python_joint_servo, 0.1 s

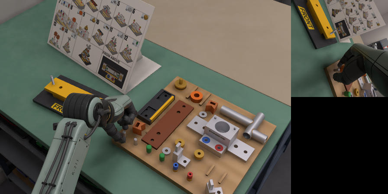R joints -6 -5 112 -11 -68 -12, 550 12 45, 7 -30 -95, 98 21 0, 14, tips 20 33 149, 20 79 150, 8 53 89, -14 49 80. Torso joints 778. Base. Camera 15 -265 819, 64 25 -73, 36 -93 -1
arm.servo_j([-0.107, -0.085, 1.957, -0.193, -1.187, -0.205])
arm.gripper.move(0.014)
arm.move_thumb(0.020, 0.033, 0.149)
arm.move_index(0.020, 0.079, 0.150)
arm.move_middle(0.008, 0.053, 0.089)
arm.move_ring(-0.014, 0.049, 0.080)
torso.move(0.778)
base.move(0.000, 0.000, 0.000)

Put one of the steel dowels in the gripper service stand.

arm.servo_j([-0.107, -0.087, 1.955, -0.192, -1.181, -0.204])
arm.gripper.move(0.013)
arm.move_thumb(0.020, 0.035, 0.149)
arm.move_index(0.020, 0.078, 0.150)
arm.move_middle(0.008, 0.052, 0.089)
arm.move_ring(-0.014, 0.048, 0.080)
base.move(0.000, 0.000, 0.001)
